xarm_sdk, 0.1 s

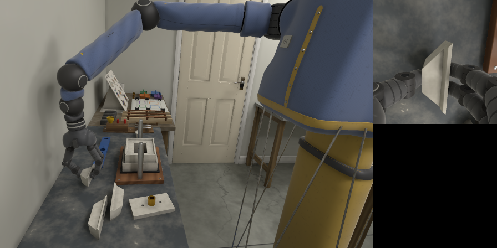R 836 -116 54, -13 2 -99, -99 8 14, 28, tips 0 -26 176, 15 24 178, -15 25 177. Camera 671 725 551, -22 -92 -33, -97 20 9
arm.set_servo_cartesian([835.8, -115.9, 54.1, 172.2, 0.2, -94.8])
arm.set_gripper_position(154)
arm.move_thumb(0.0, -25.6, 175.7)
arm.move_index(15.2, 24.3, 177.6)
arm.move_middle(-15.2, 24.8, 177.5)

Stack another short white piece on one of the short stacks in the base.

arm.set_servo_cartesian([829.0, -132.2, 90.5, 172.2, 0.3, -101.8])
arm.set_gripper_position(71)
arm.move_thumb(0.0, -0.2, 165.3)
arm.move_index(15.2, 2.4, 169.7)
arm.move_middle(-15.2, 5.0, 170.6)
